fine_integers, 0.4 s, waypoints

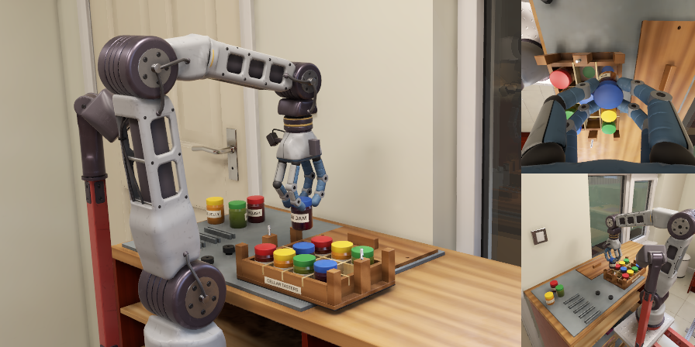R 633 31 153, 1 0 -100, 99 14 1, 24, tips 19 -20 146, 18 20 146, -18 20 146, -18 -19 146. Base. Camera -418 -1314 601, 56 80 -22, 81 -59 -5
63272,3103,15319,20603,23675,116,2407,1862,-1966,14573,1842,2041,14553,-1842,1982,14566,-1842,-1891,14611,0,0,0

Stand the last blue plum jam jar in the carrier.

63258,3038,13574,20599,23668,45,932,1881,-854,14150,1842,360,13885,-1842,306,13891,-1842,-26,13918,21,-3,1
